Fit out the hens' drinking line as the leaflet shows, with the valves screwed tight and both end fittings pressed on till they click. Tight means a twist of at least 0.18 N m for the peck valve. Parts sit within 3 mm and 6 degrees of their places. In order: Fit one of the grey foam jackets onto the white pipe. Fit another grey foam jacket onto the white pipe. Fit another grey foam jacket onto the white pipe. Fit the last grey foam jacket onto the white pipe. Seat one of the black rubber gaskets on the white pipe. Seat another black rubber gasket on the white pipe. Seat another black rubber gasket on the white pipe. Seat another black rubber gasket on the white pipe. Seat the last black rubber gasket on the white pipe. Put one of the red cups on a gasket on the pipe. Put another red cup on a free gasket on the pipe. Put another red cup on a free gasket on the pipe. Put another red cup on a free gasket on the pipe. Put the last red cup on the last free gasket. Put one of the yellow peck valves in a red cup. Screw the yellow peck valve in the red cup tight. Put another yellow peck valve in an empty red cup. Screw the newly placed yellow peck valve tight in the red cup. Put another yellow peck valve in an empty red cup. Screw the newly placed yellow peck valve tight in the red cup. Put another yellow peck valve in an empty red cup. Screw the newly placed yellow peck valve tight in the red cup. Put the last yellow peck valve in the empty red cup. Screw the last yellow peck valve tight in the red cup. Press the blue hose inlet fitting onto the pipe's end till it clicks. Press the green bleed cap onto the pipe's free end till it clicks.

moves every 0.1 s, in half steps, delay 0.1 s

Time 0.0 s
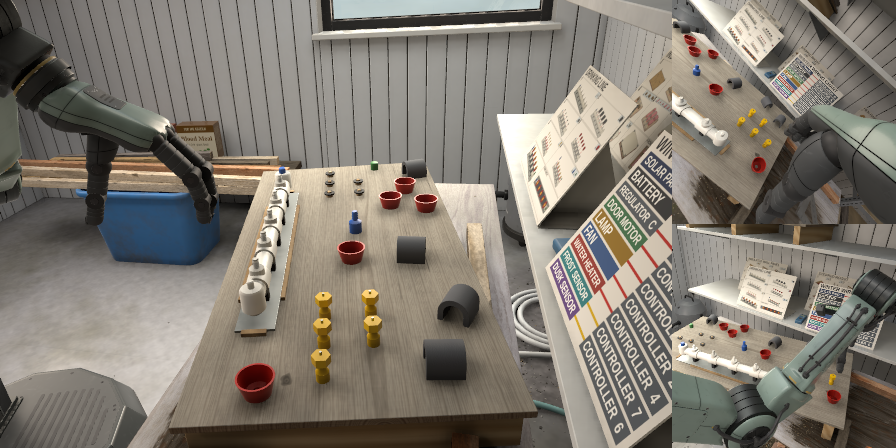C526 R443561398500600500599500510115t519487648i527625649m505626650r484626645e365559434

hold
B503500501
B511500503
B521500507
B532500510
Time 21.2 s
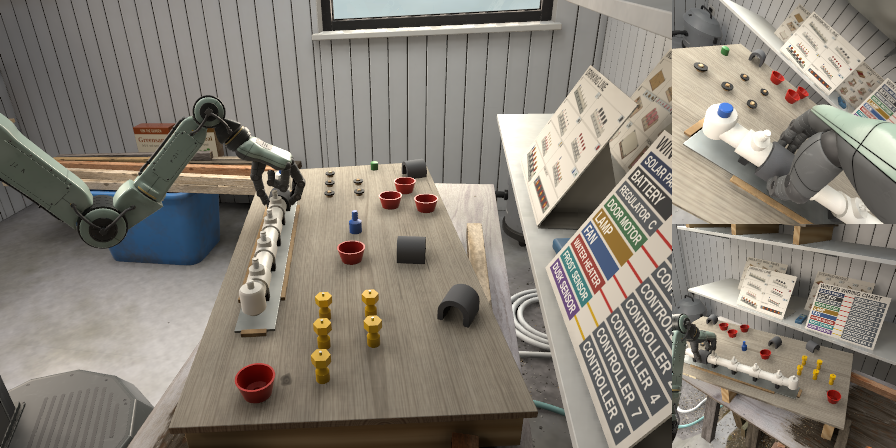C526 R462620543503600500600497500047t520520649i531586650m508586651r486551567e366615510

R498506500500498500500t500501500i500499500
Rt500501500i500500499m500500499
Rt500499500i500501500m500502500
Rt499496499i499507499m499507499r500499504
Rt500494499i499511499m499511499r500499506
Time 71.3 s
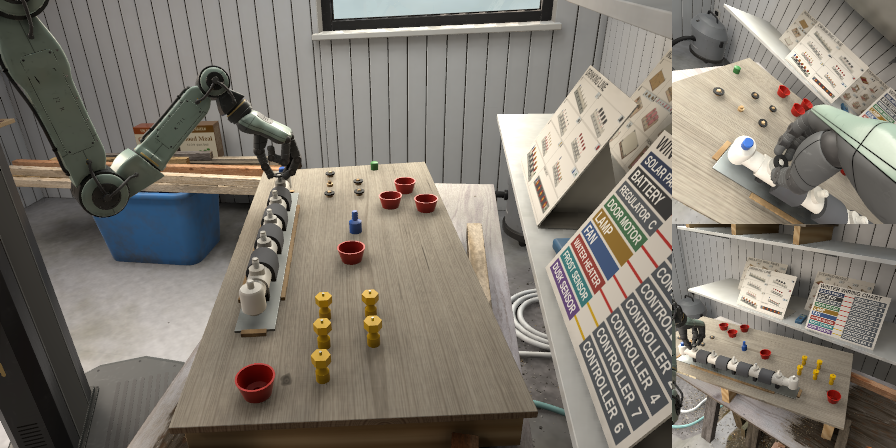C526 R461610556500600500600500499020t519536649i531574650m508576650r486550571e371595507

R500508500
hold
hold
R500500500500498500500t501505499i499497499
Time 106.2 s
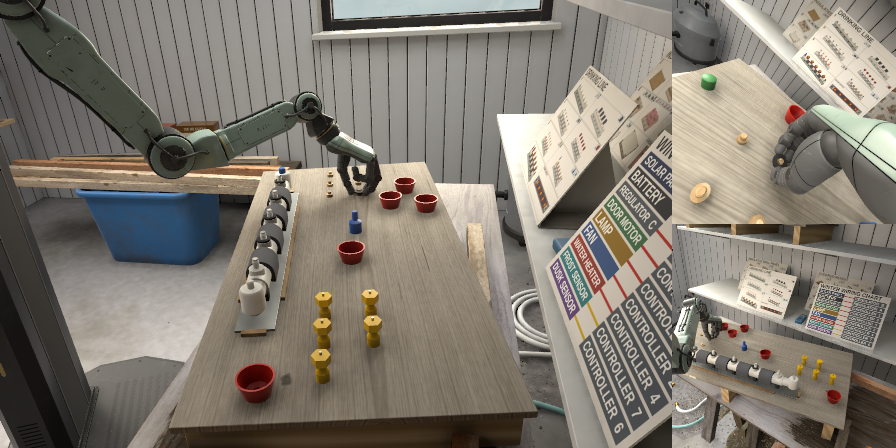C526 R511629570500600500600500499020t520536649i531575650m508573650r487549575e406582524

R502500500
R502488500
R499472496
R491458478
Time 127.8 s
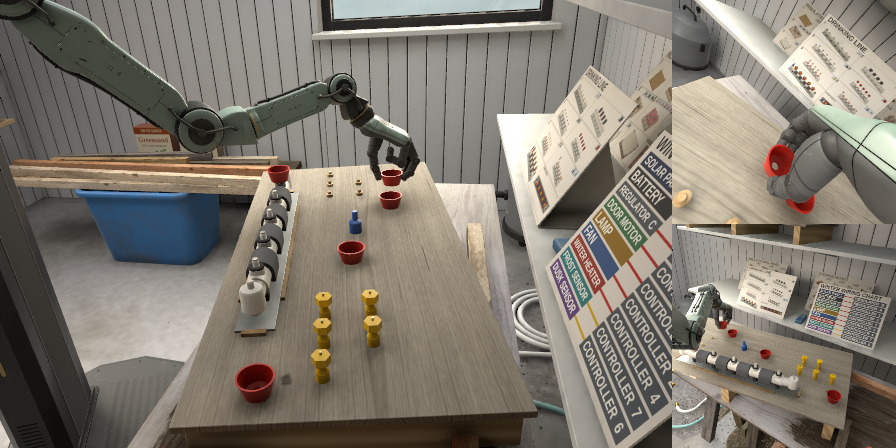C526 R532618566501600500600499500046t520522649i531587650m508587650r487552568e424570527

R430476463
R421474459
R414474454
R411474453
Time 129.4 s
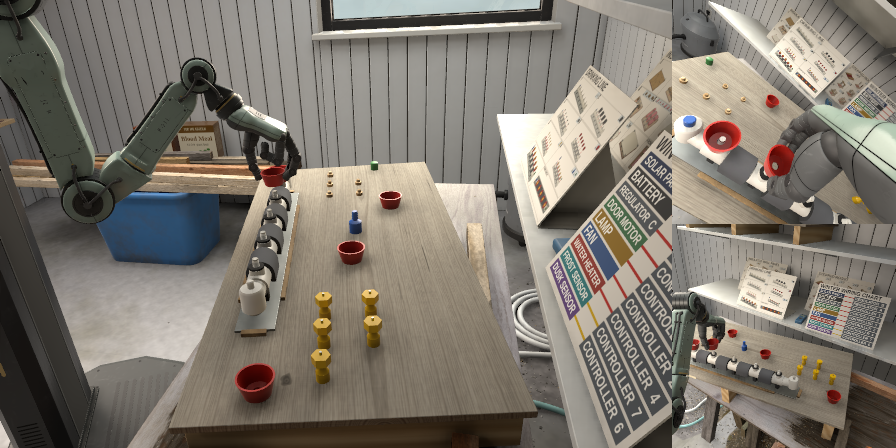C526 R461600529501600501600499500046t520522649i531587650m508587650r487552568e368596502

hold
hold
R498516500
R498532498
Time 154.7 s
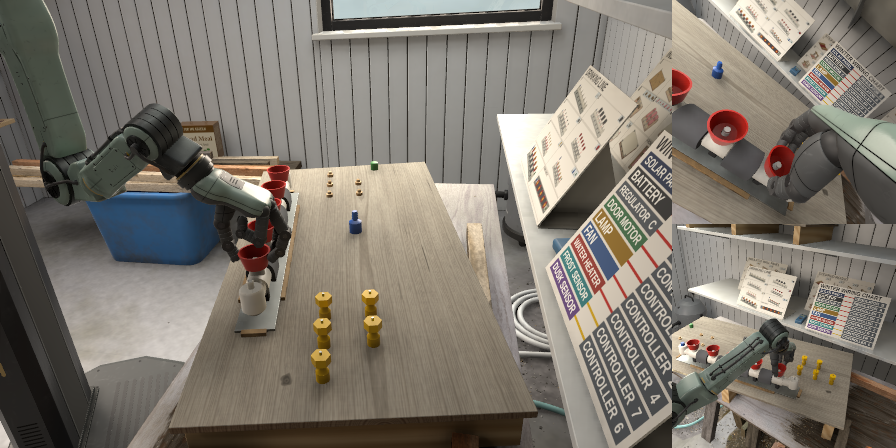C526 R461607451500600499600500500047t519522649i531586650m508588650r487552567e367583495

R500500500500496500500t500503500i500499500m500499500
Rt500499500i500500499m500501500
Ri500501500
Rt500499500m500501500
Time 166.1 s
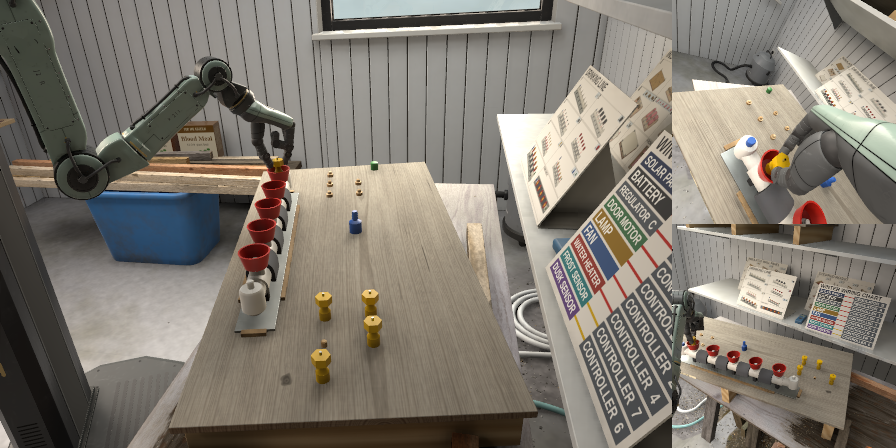C526 R461601556501600501591498542009t519536648i521575650m508554576r487552568e367583502

Rt501504499i501496499m500500501r500500501
Rt500496500i500504500m500500503r500499502
Rt498495500i501504500r500499503
Rt493498500i507502500m500500503r500499503
Rt487503500i512498500m500500503
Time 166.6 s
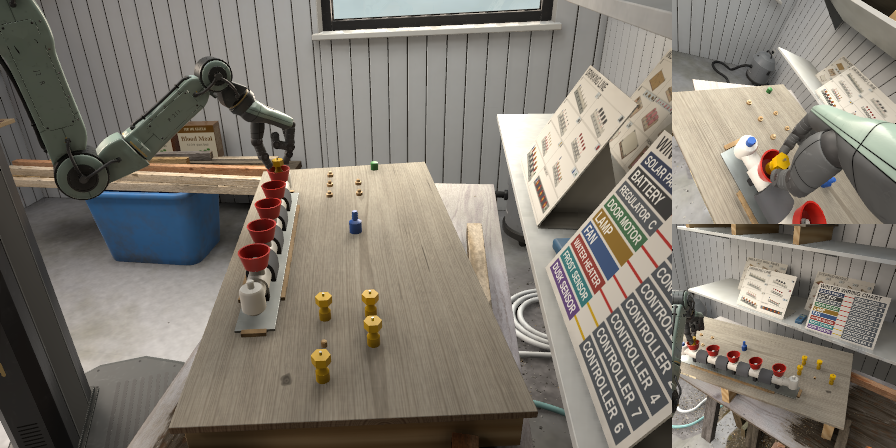C526 R461601556501600501591498542015t518532648i522579650m508554579r487551570e367583502

Rt485508500i514493500r500500502
Rt490509500i510492500m500500502r500500502
Rt497508499i503492499
Rt505509499i497491498m500500501r500500501
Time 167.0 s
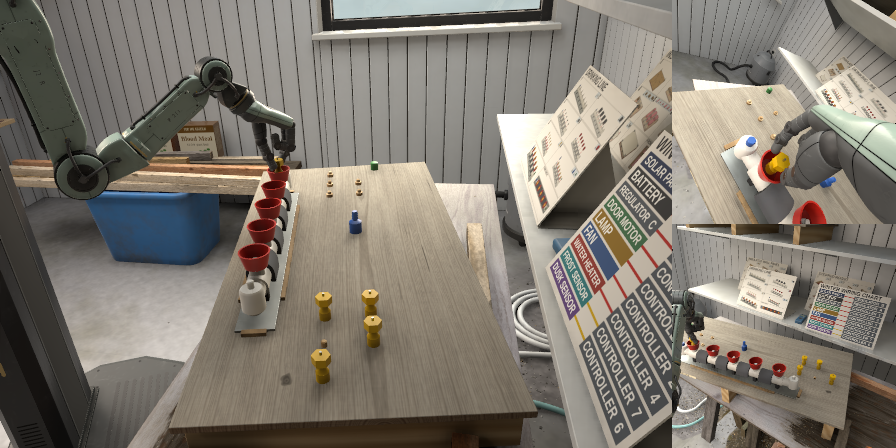C526 R461601556501600501591499542004t502540648i538572650m508554582r487550573e367583502

Rt507509499i494491498m500500501r500500501
Rt508505501i495494499
Rt508505500
Rt509505500i496495498m500500501
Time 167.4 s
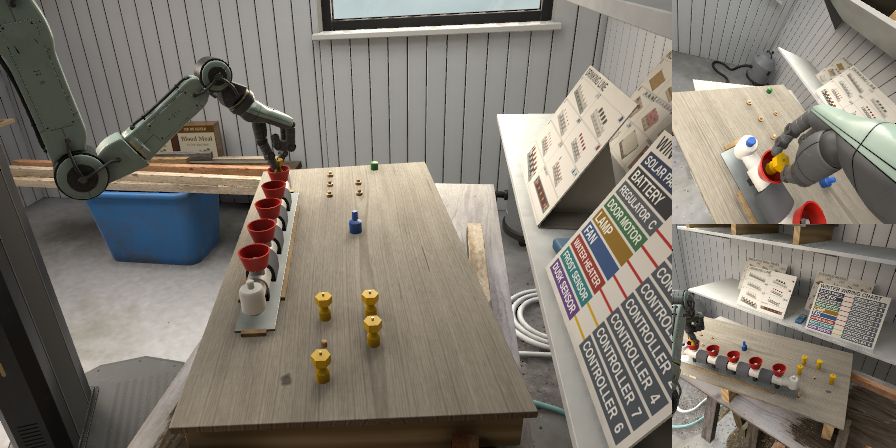C526 R461601556502600501591498542000t505542649i535569650m508554583r487550574e367583502

Rt510505498i495495497r500500501
R500502500t510505498i493495497
Rt511505498i493495497
Rt511506498i493494497
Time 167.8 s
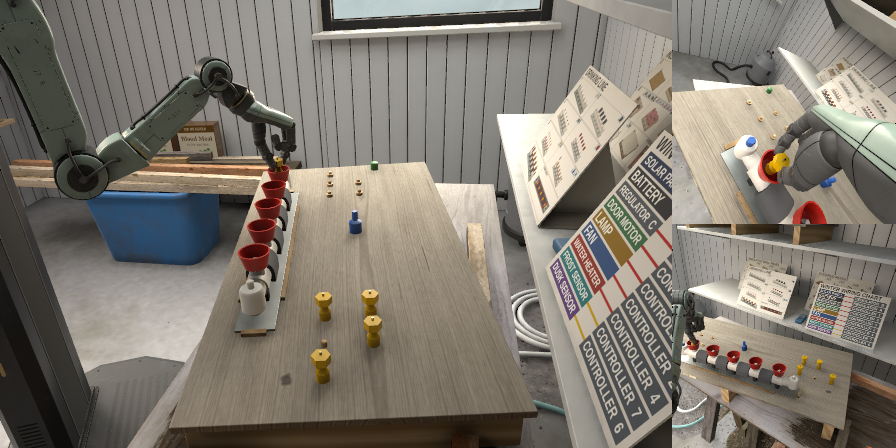C526 R461601556501600501591498542006t510539648i529573650m508554583r487550575e367583502

Rt511508498i495493498
R500500500i496492498
Rt504499500i498501500
Rt502496499i499504499
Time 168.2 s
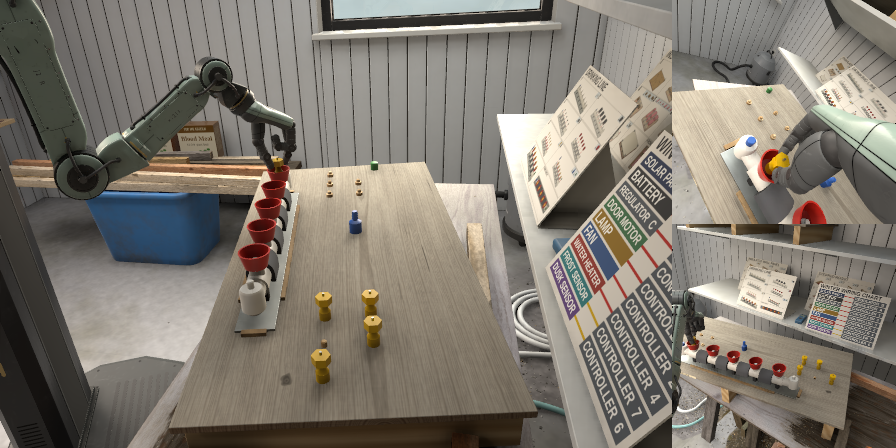C526 R461601555501600501591498542010t518536649i521575650m508554583r487550575e367583502

Rt501496499i500504499
Rt496498500i504503500
Rt489502500i510499500
Rt485506500i514494500
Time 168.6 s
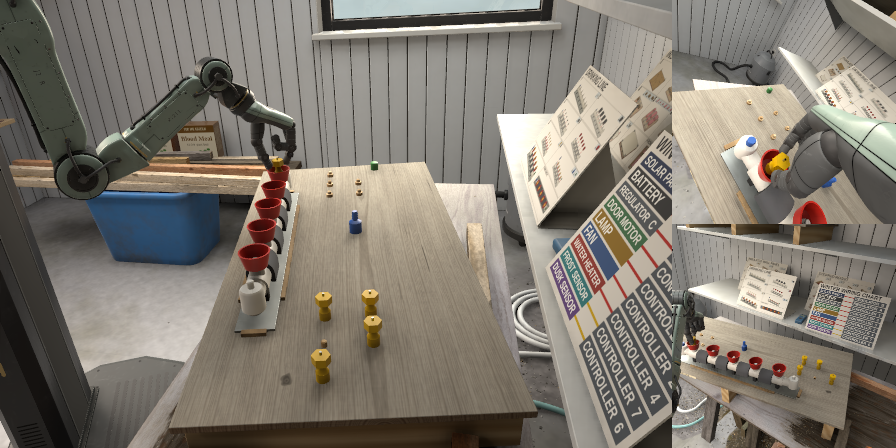C526 R461601556501600501591499542016t516532648i524580650m508554584r487550575e367583502

Rt487509500i513492500
Rt495508500i506492500
Rt502509500i498492499
Rt507509499i494491498
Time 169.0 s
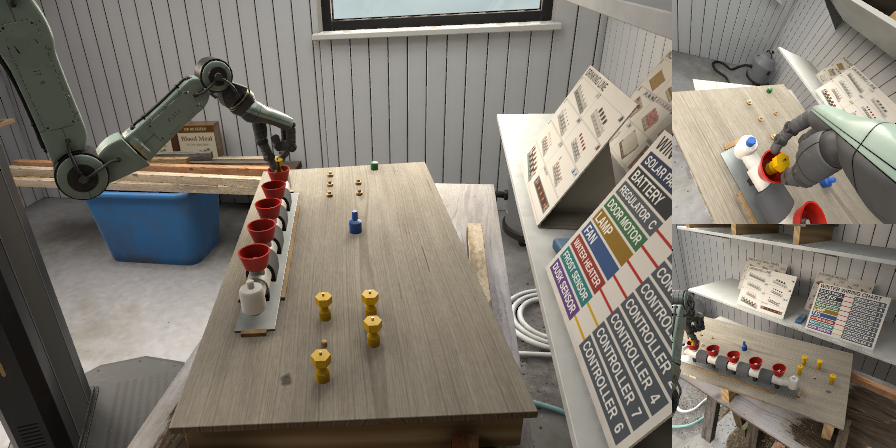C526 R461601556501600501591499542002t502541649i538570650m508554584r487550575e367583502

Rt509506500
hold
Rt508505499i496495498
Rt509505499i495495498
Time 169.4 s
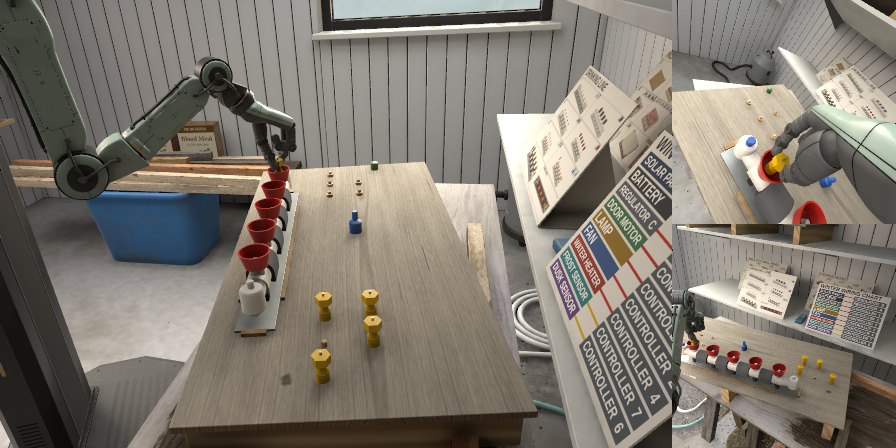C526 R462601555501600501591498542000t505542649i535569650m508554584r487550575e367583502

Rt510504498i494495497
Rt511505498i493495497
Rt511506498i493495498
Rt511507498i494494498
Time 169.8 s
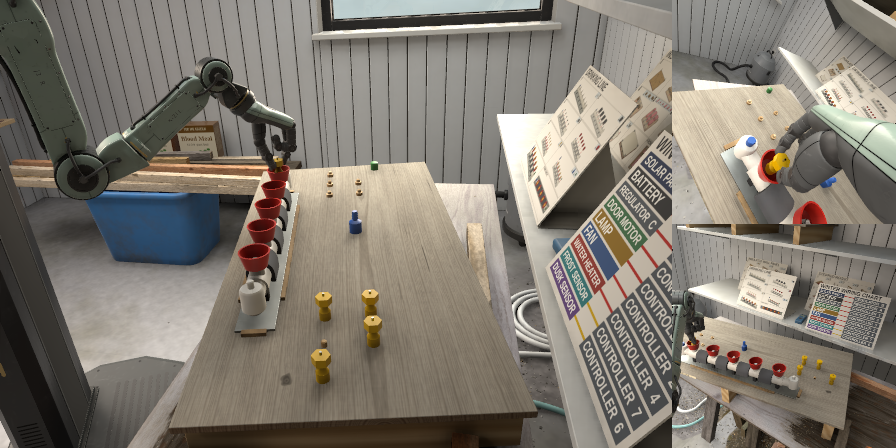C526 R462601556501600501591498542007t511538649i528573650m508554584r487550575e367583502

Rt510509498i496493498
Rt505500500i497501500
Rt503498500i498503500
Rt502496499i500505499
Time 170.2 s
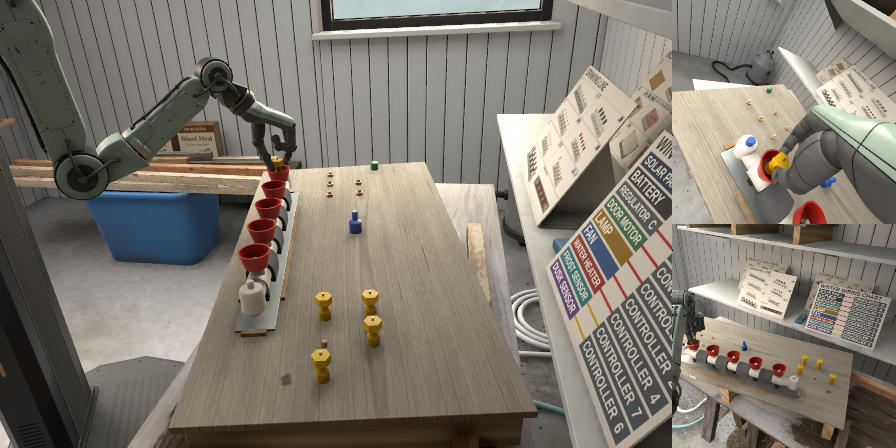C526 R462601555501600501591498542011t518535649i521576650m508554584r487550575e367583502

Rt499497499i502503499
Rt492500500i508501500
Rt486505500i513496500
Rt485508500i514492500
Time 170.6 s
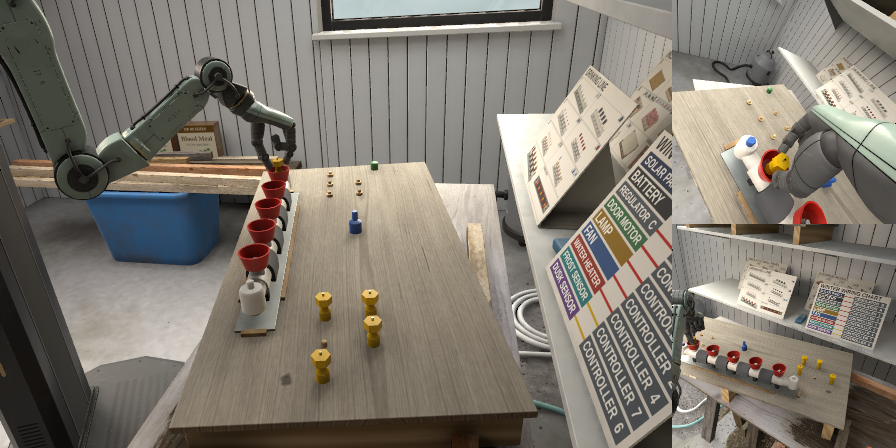C526 R461601556501600501591498542015t513533649i527579650m508554584r487550575e367583502

Rt491509500i508492500
Rt499508500i501492500
Rt506509499i496491498
Rt508509499i494491498
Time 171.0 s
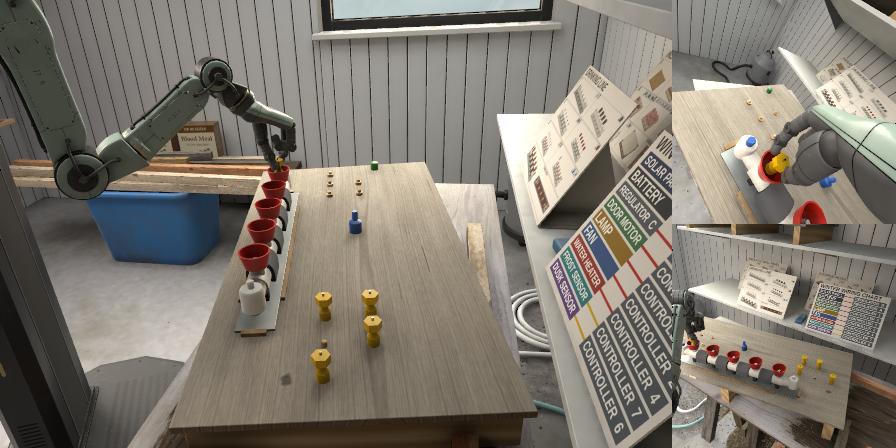C526 R461601556501600501591499542000t503542649i537569650m508554584r487550575e367583502

Rt508505500i495494499
Rt509504500i496495498
Ri496495497
Rt510505498i495495497
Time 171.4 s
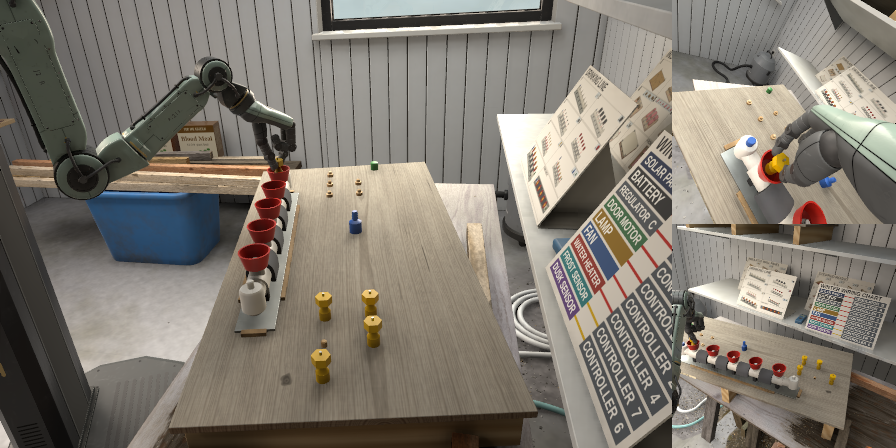C526 R462601556501600501591498542001t506542649i534570650m508554584r487550575e367583502

Rt511505498i494496497
Rt511505498i493495498
Rt511506498i493494498
Rt510508498i494493498
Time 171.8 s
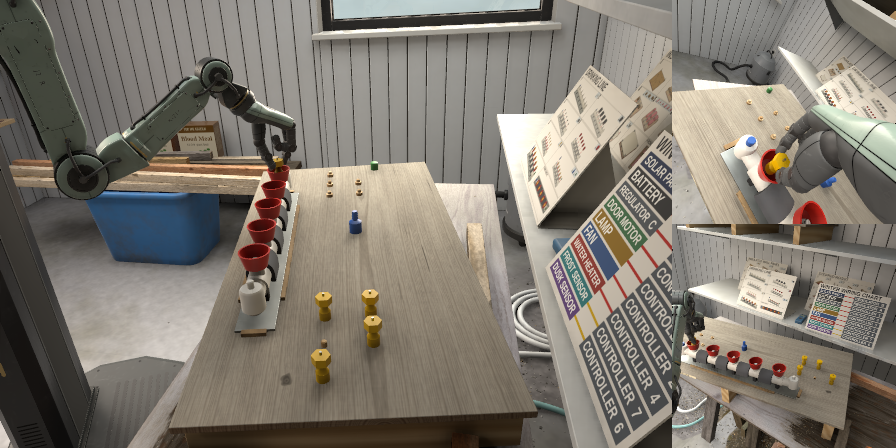C526 R462601556501600501591499542008t512537649i526574650m508554584r487550575e367583502

Rt509509498
Rt504499500i498501500
Rt502496499i500504499
Ri501504499
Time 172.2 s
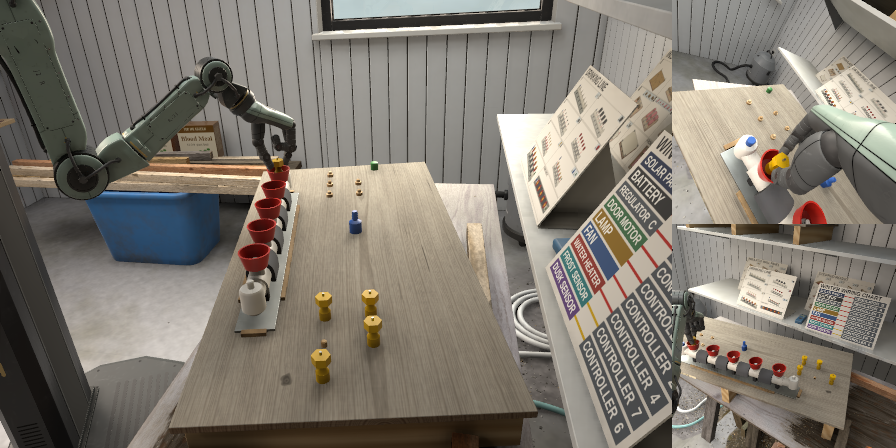C526 R462601555501600501591498542012t518534649i521576650m508554584r487550575e367583502

Rt495499500i506502500
Rt488502500i511498500
R500502500t485507500i514494500
Rt487508500i511492500
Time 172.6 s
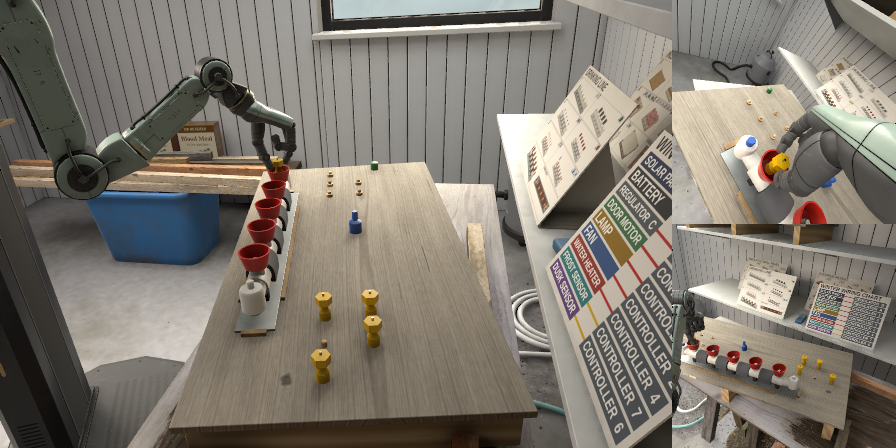C526 R462601556501600501591498542013t510534648i530577650m508554584r487550575e367583502

Rt496509500i504492500
Rt503509500i497492499
Rt508510499i494491498
Rt509506500
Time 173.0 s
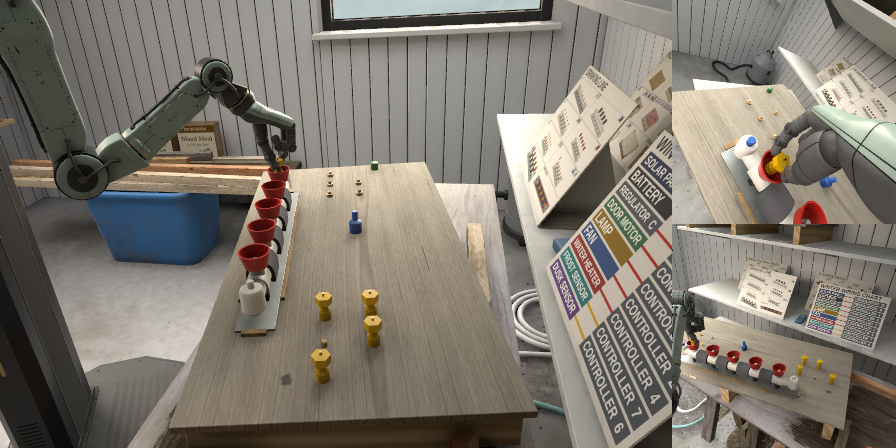C526 R461602556501600500591499542000t503543649i536568649m508554584r487550575e367583502

Ri496495498
Rt509504499i496495498
Rt509504499i495496498
Rt510504498i494495497
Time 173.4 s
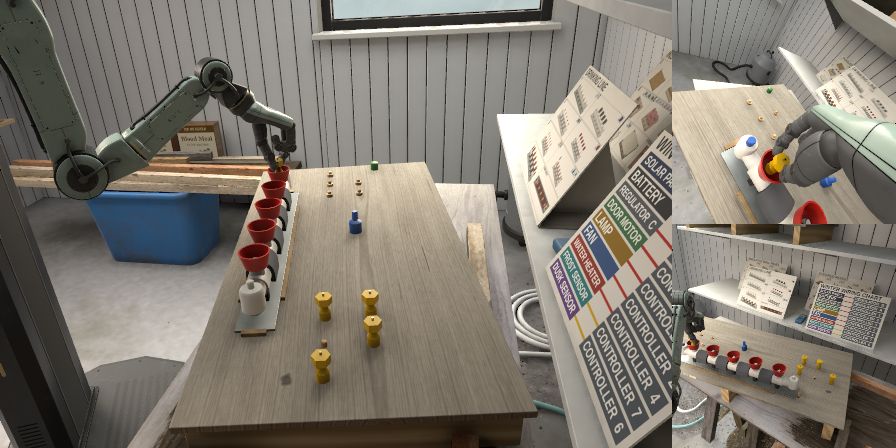C526 R461601556501600501591498542002t506541649i533570650m508554584r487550575e367583502

Rt511505498i493495497
Rt512506498i494494498
Rt511508498i495494498
Rt509509498i496493498
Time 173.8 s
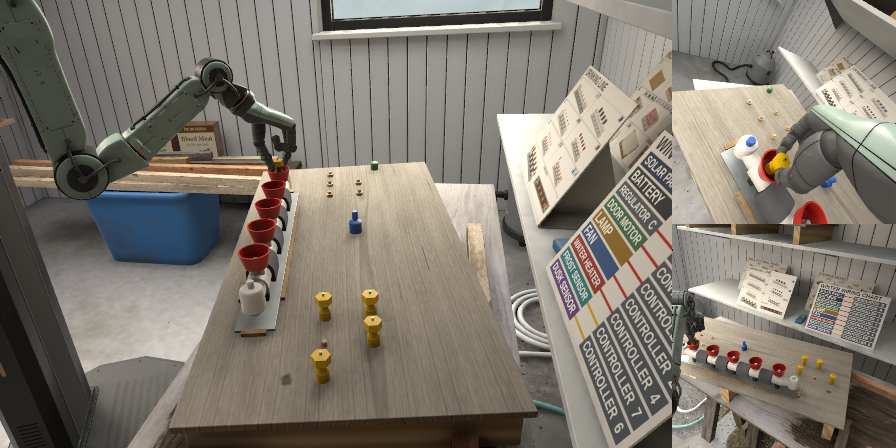C526 R462602556501600501591498542009t514536649i525574650m508554584r487550575e367583502

Rt505500499i497501499
Rt503498499i499503499
Rt502496500i500504500
Rt498498500i503503500
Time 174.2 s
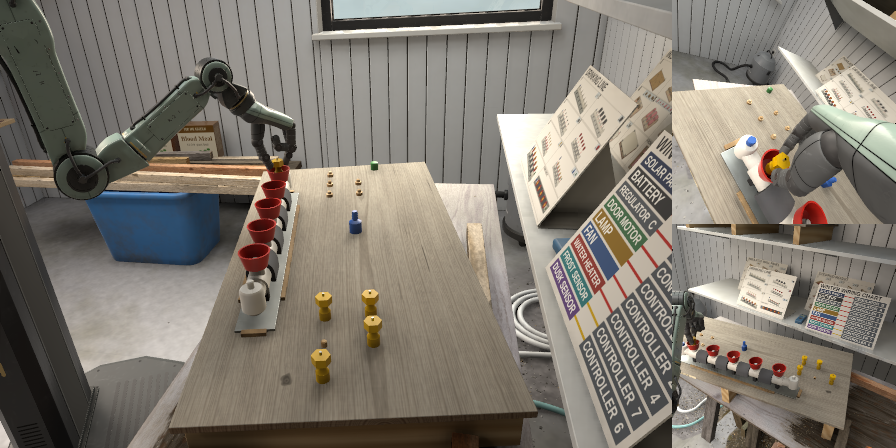C526 R461602556501600501591498542013t519534648i521577649m508554584r487550575e367583502

Rt491501500i509500500
Rt485505500i513495500
Rt485508500i513492500
Rt492509500i507492500
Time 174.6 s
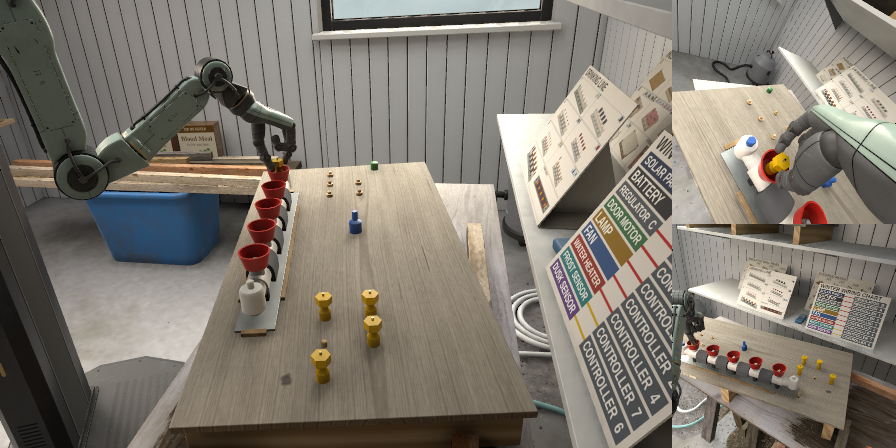C526 R461601556501600501591498542011t507535649i533576650m508554584r487550575e367583502

Rt501509499i500492499
Rt507509499i495491498
Rt508508499i495492498
Rt508505500i496495499
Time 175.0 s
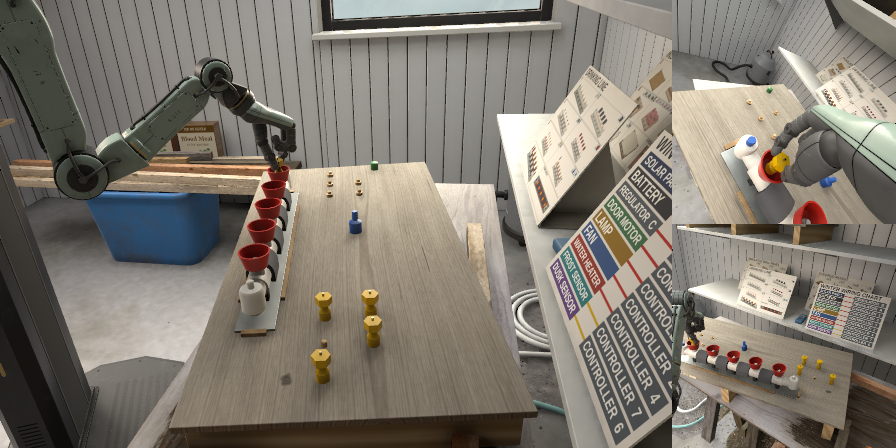C526 R461602556501600501591499542000t504544648i535568649m508554584r487550575e367583502

Rt509504500i496495498
Rt509504500i495496498
Rt510504499i494496498
Rt511505498i494496497
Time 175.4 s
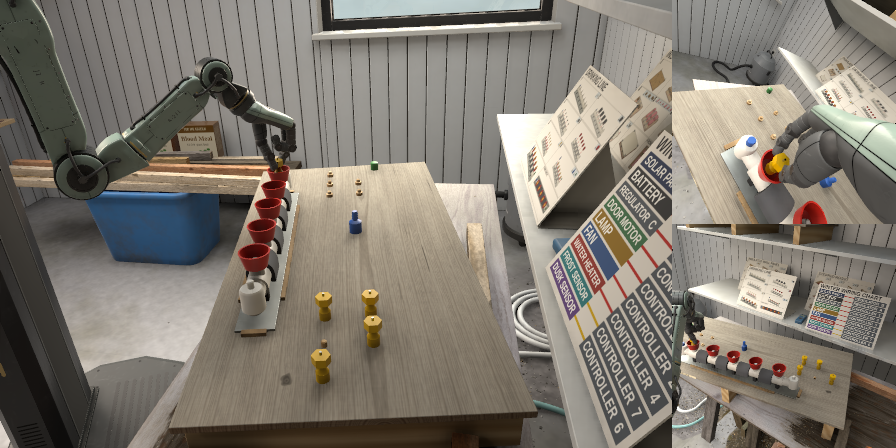C526 R462601556501600501591498542003t507541649i532571650m508554584r487550575e367583502

Rt512505498i494495497
Rt512507498i494494498
Rt511508498i495493498
hold
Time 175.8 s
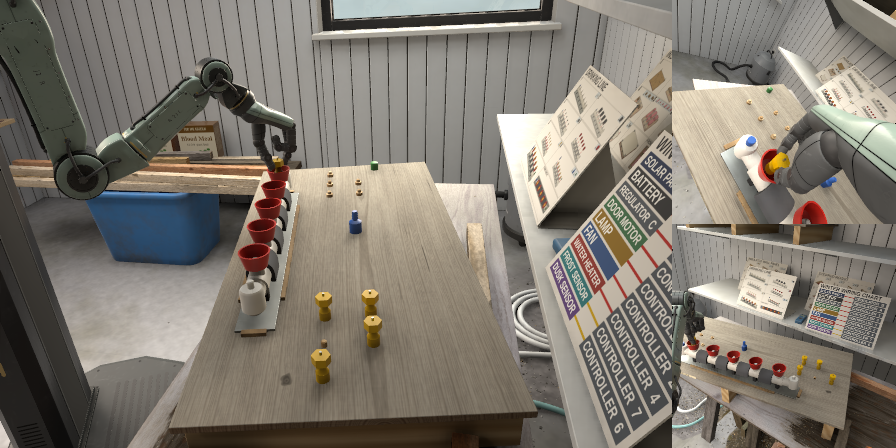C526 R462602555501600501591499542009t515536649i524575650m508554584r487550575e367583502

Rt503499499i498502499
Rt502496499i499505499
Rt500497500i501504500
Rt494499500i506501500
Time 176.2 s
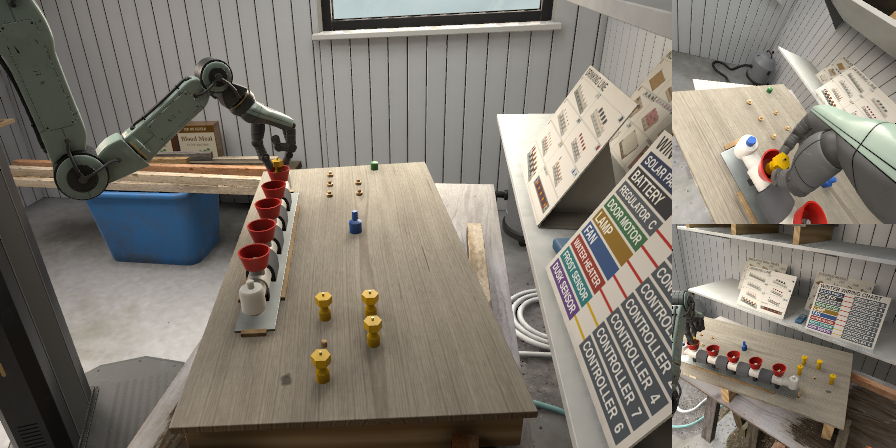C526 R461602556501600501591498542014t519533648i521578649m508554584r487550575e367583502

Rt487503500i512497500
Rt485508500i514493500
Rt490509500i510492500
Rt498509500i503492500
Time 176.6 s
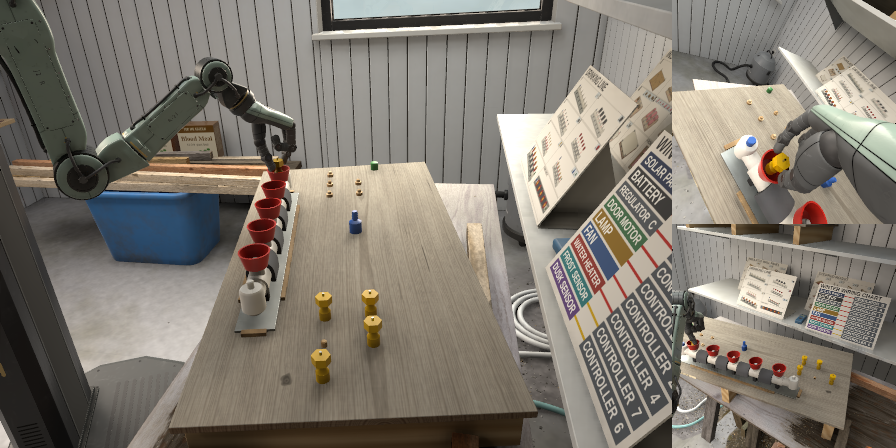C526 R461602556501600501591498542008t504537649i536574650m508554584r487550575e367583502

Rt505509499i497491498
Rt507509499i494491498
Rt508505500i495494499
Rt508504500i496495499
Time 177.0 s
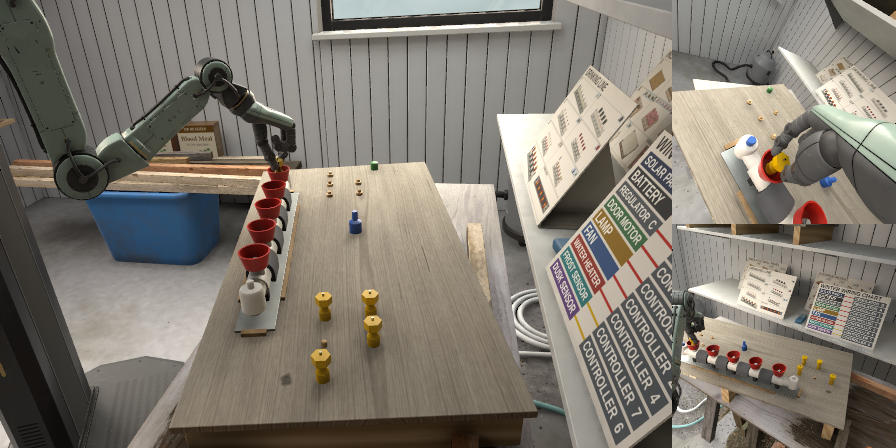C526 R461602556501600501591499542000t504543648i535568650m508554584r487550575e367583502

Rt509504499i496495498
Rt510505498i495496497
Rt511505498i494496497
Rt511506498i493495497
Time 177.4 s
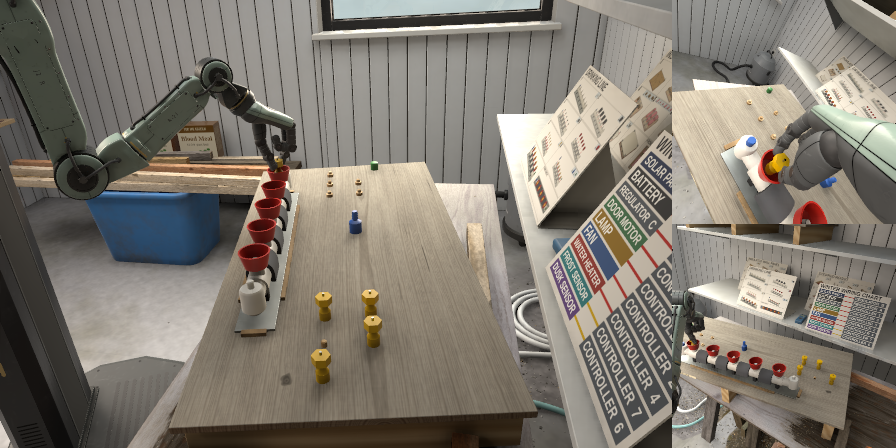C526 R462602556501600501591498542004t508539648i531571650m508554584r487550575e367583502

Rt511507498i494494498
Rt511508498i495493498
Ri496493498
Rt504500500i497501500
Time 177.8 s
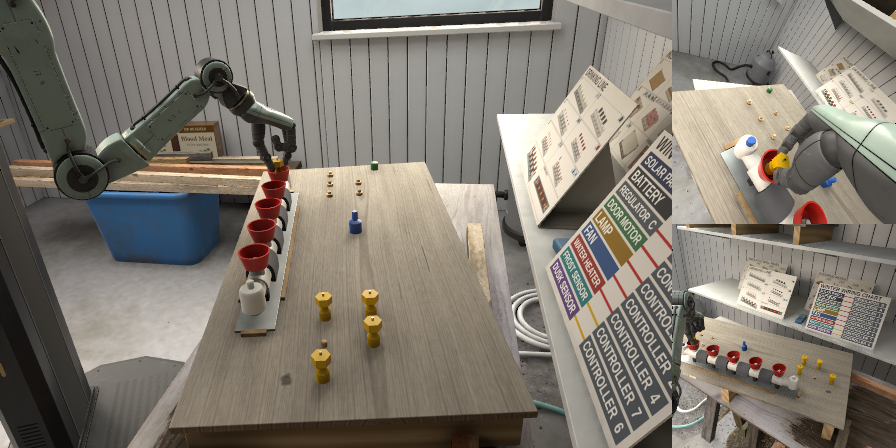C526 R462602556501600501591498542010t516536649i523575650m508554584r487550575e367583502

Rt502497499i499504499
Rt501497499i500504499
Rt496498500i504503500
Rt489501500i510499500
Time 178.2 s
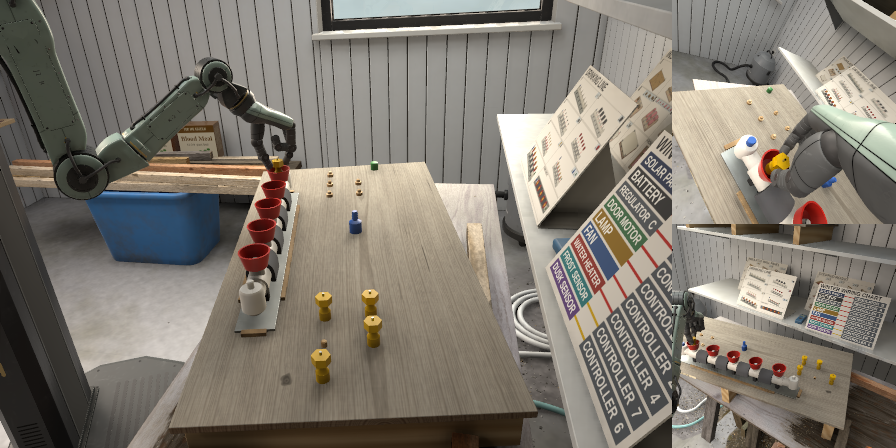C526 R461602556501600501591498542015t519533648i521579649m508554584r487550575e367583502

Rt485506500i514494500
Rt487509500i513492500
Rt495509500i506492500
Rt503509500i499492499
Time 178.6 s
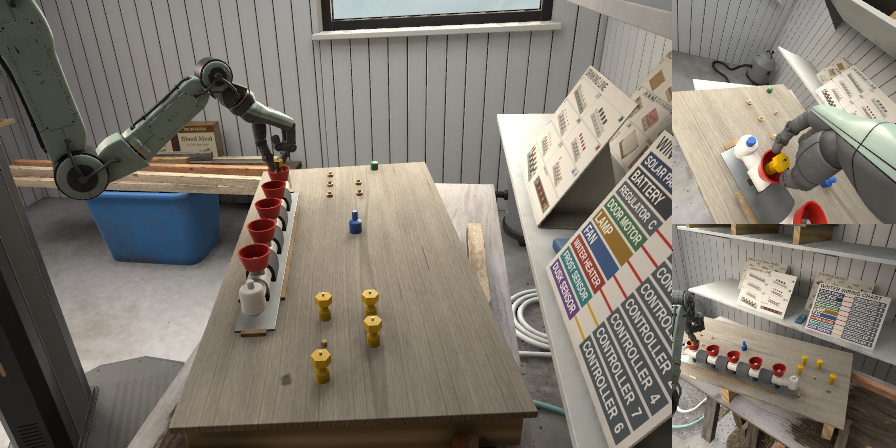C526 R461602556501600501591499542006t502539649i538573650m508554584r487550575e367583502

Rt507509499i494491498
Rt509506500
hold
Rt508504499i496495498
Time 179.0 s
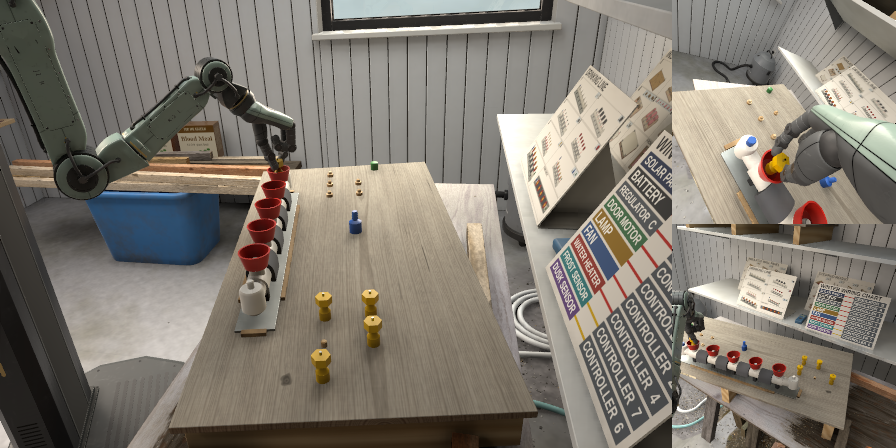C526 R461601556501600501591498542000t505543649i535568650m508554584r487550575e367583502

Rt509504499i495496498
Rt510504498i494496497
Rt511505498i493496497
Rt511506498i493495498
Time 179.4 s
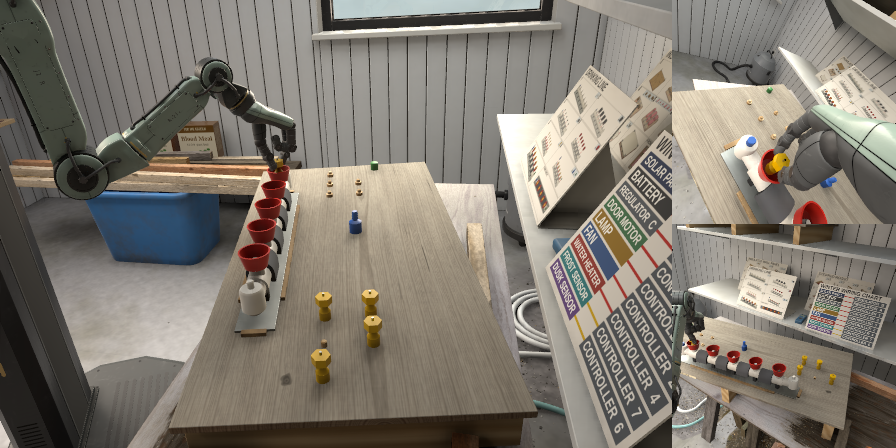C526 R462602556501600501591499542005t509539648i530572650m508554584r487550575e367583502

Rt511507498i494494498
Rt510509498i496493498
Rt505500500i497500500
Rt503498500i499503500
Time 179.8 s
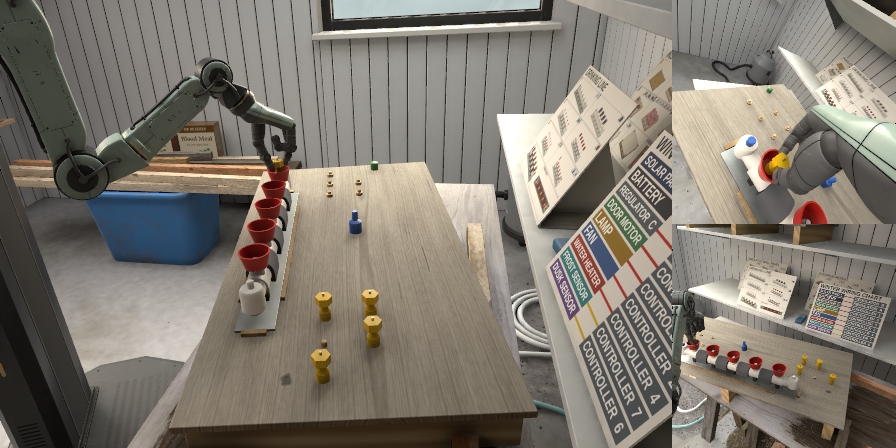C526 R462602556501600501591498542010t517535649i522575650m508554584r487550575e367583502

Rt502497499i500504499
Rt499498499i502503499
Rt492500500i507501500
Rt487504500i513496500
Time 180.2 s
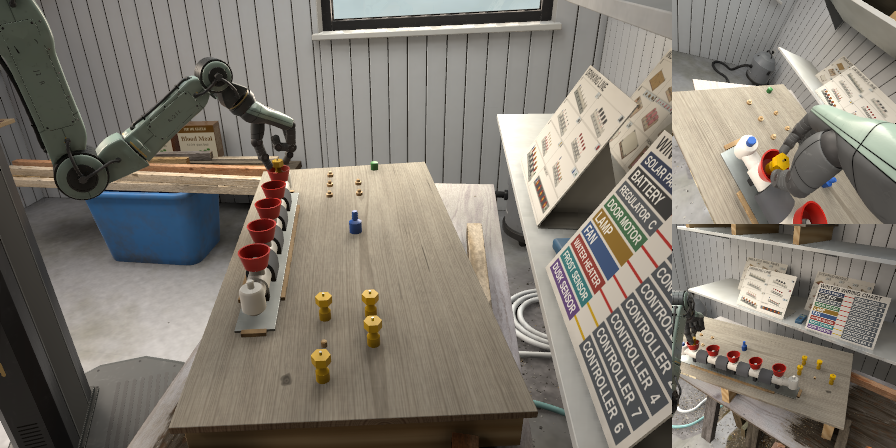C526 R461601556501600501591498542015t518532648i523579649m508554584r487550575e367583502

Rt485508500i514492500
Rt491509500i509492500
Rt499509500i501492500
Rt506509499i496491498
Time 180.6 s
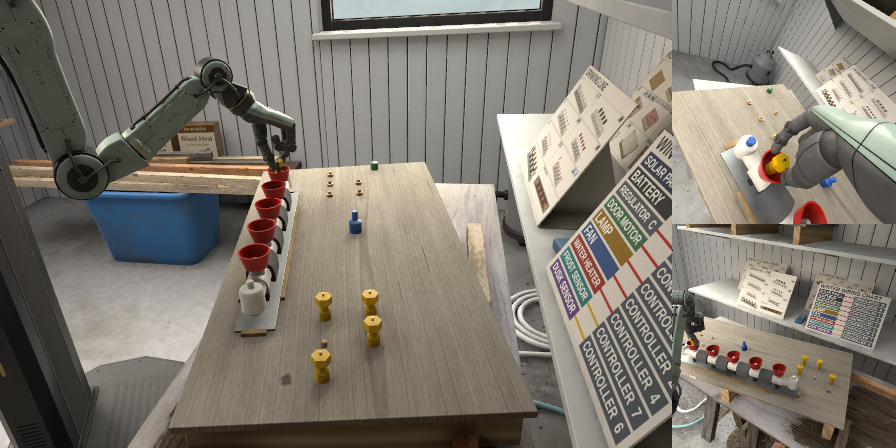C526 R461602556501600501591499542003t502541649i538571650m508554584r487550575e367583502

Rt508509499i494491498
Rt508505500i495495499
R500500500t508504500
Rt509504499i496496497
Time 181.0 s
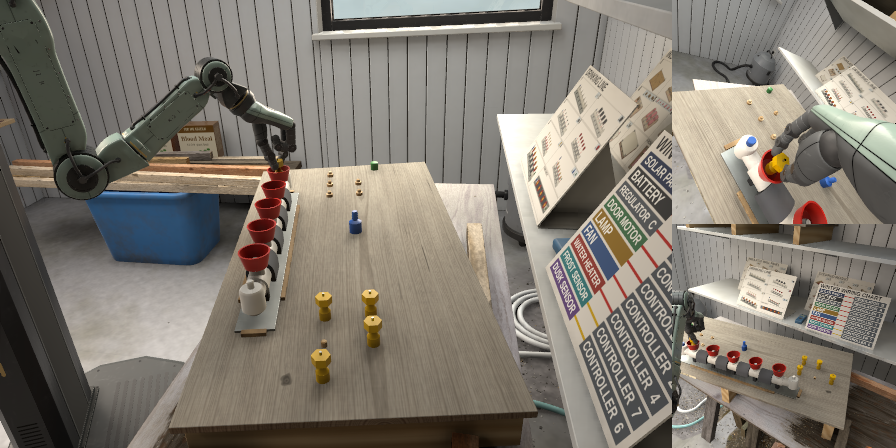C526 R461601556501600501591498542000t505543649i534569650m508554584r487550575e367583502

Rt510504498i495496497
Rt511505498i494496497
Rt511505498i493495498
Rt511507498i493494498
